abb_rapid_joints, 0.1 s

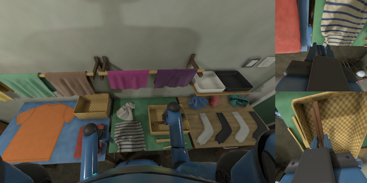R joints 4 -2 109 0 -106 -94, 418 -241 895, 0 0 -100, 100 0 0, 21. L joints 7 -19 120 15 -105 -3, 304 187 882, -5 -26 -97, 1 -97 26, 33. Torso joints 765. Base. Head -3 52. Camera 106 -4 1684, 62 -3 -78, -5 -100 0
T_ROB_R: MoveAbsJ [4.1,-2.2,108.6,-0.2,-106.1,-93.9], vmax, fine, tool0;
T_ROB_R: g_MoveTo 21.3;
T_ROB_L: MoveAbsJ [6.9,-19.0,119.9,14.9,-105.0,-3.4], vmax, fine, tool0;
T_ROB_L: g_MoveTo 32.6;
Set_torso [764.8];
Set_base [0.0,0.0,0.0];
Set_head [-3.0,51.6];

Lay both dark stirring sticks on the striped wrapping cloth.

T_ROB_R: MoveAbsJ [-1.0,-3.6,110.3,0.1,-106.6,-88.7], vmax, fine, tool0;
T_ROB_R: g_MoveTo 17.6;
T_ROB_L: MoveAbsJ [6.9,-19.0,119.8,14.9,-105.0,-3.3], vmax, fine, tool0;
Set_base [-0.1,0.0,0.0];
